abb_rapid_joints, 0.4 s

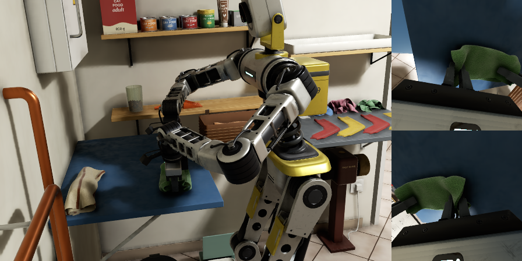R joints 65 44 -87 117 71 -68 79, 366 -83 29, 4 30 -95, -11 -95 -31, 10. L joints 58 39 -76 109 74 -76 60, 383 71 28, -4 -30 -95, -10 -95 31, 12. Torso joints 440. Base. Camera 483 1213 588, -14 -94 -31, -98 17 -5
T_ROB_R: MoveAbsJ [64.7,43.9,-86.5,116.7,70.6,-68.1,78.8], vmax, fine, tool0;
T_ROB_R: g_MoveTo 10.0;
T_ROB_L: MoveAbsJ [58.1,38.5,-76.0,108.7,73.6,-75.9,59.8], vmax, fine, tool0;
T_ROB_L: g_MoveTo 11.5;
Set_torso [439.9];
Set_base [0.0,0.0,0.0];

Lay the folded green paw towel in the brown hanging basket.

T_ROB_R: MoveAbsJ [69.0,44.7,-83.5,119.7,75.8,-72.4,80.2], vmax, fine, tool0;
T_ROB_R: g_MoveTo 5.4;
T_ROB_L: MoveAbsJ [62.2,38.9,-73.6,111.6,77.9,-80.4,62.2], vmax, fine, tool0;
T_ROB_L: g_MoveTo 6.2;
Set_base [-0.1,-0.1,0.0];
